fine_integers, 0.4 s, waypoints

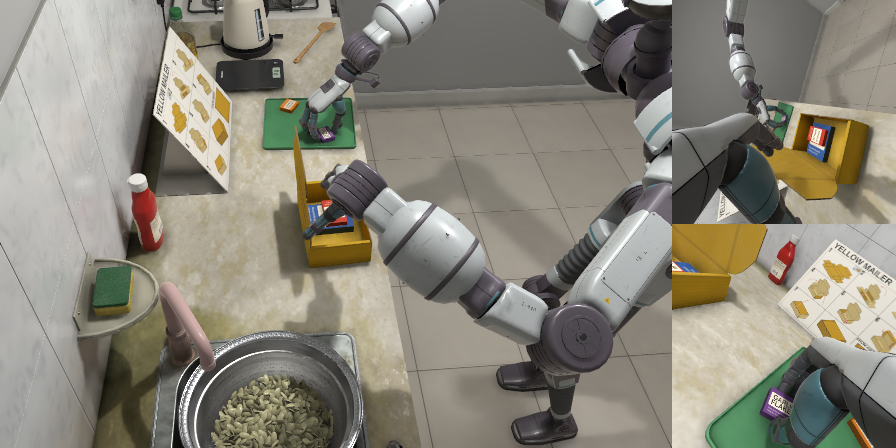R 724 -407 928, 0 0 -100, 95 31 0, 36, tips 21 28 153, 30 85 155, 6 85 155. L 770 131 1134, 52 -25 -82, 40 92 -3, 119, tips 21 14 152, 30 -130 154, 5 -130 154. Base. Camera 842 1146 2112, -7 -70 -71, -100 9 1
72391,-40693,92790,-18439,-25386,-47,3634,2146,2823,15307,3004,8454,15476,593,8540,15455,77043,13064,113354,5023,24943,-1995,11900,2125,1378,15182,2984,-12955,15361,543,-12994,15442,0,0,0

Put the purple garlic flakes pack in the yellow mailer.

72336,-40720,97130,-18450,-25407,-81,2181,2241,3902,15111,2990,7794,15348,597,8198,15403,77022,13064,113449,5024,24932,-1991,11900,2192,1337,15182,2921,-12912,15378,538,-13017,15439,7,-3,-1
